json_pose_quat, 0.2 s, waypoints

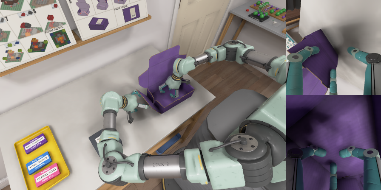R 506 -23 801, 10 13 -99, -45 89 7, 38, tips 0 -27 129, 20 12 129, -26 15 133. L 502 197 879, -1 -70 -71, 5 71 -70, 81, tips 0 49 146, 42 -24 147, -42 -24 147. Base. Camera 115 497 1624, 46 -37 -80, -60 -80 2
{"right": {"position": [0.506, -0.023, 0.801], "rotation": [0.064, -0.227, 0.970, 0.051], "gripper": 0.038, "thumb": [0.000, -0.027, 0.129], "index": [0.020, 0.012, 0.129], "middle": [-0.026, 0.015, 0.133]}, "left": {"position": [0.502, 0.197, 0.879], "rotation": [0.005, 0.026, 0.925, -0.380], "gripper": 0.081, "thumb": [0.000, 0.049, 0.146], "index": [0.042, -0.024, 0.147], "middle": [-0.042, -0.024, 0.147]}, "base": [0.000, 0.000, 0.000]}

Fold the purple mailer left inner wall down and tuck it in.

{"right": {"position": [0.505, -0.023, 0.793], "rotation": [0.062, -0.228, 0.970, 0.057], "gripper": 0.043, "thumb": [0.000, -0.030, 0.133], "index": [0.025, 0.015, 0.132], "middle": [-0.025, 0.015, 0.133]}, "left": {"position": [0.496, 0.096, 0.890], "rotation": [0.002, 0.024, 0.887, -0.460], "gripper": 0.082, "index": [0.041, -0.024, 0.146], "middle": [-0.041, -0.024, 0.147]}}
